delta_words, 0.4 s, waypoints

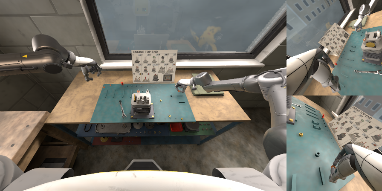R 320 631 578, -2 100 3, -71 -3 70, 2, tips 18 38 123, 18 64 124, 7 48 72, -11 45 63. L -287 371 447, 0 100 0, -58 0 -81, 16, tips 16 -28 122, 17 -73 124, 7 -47 80, -11 -44 71. Base. Head 0 50. Camera 668, 0 77 64, 100 0 0

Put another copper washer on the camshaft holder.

R left 70 up 54 near 38 ccw 4 close 2t500503499i500497499m500499501r500500501 L left 1 close 1t500500500i500500500m500500500r500500499 B500500500
